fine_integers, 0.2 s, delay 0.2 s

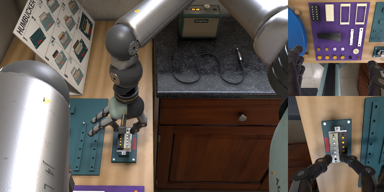R 412 -345 54, 4 0 -100, 100 9 4, 14, tips 0 -17 145, 23 100 131, 0 15 147, -23 97 134. L 485 -28 256, 0 0 -100, 0 -100 0, 126, tips 0 76 145, 23 -74 147, 0 -74 147, -23 -74 147. Base. Camera 311 150 769, 7 -66 -75, -100 -10 0
41176,-34530,5384,21033,22988,421,1385,0,-1683,14525,2303,9961,13142,0,1472,14705,-2303,9741,13380,48478,-2762,25614,-31395,-2,33,12610,0,7574,14486,2303,-7408,14653,0,-7408,14653,-2303,-7408,14653,0,0,0

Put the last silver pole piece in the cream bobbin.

42920,-34965,6181,21033,22988,425,1402,0,-1720,14519,2303,10261,12942,0,1455,14697,-2303,10240,12897,48454,-2762,25624,-31403,-1,22,12610,0,7575,14485,2303,-7408,14653,0,-7408,14653,-2303,-7408,14653,-7,13,4
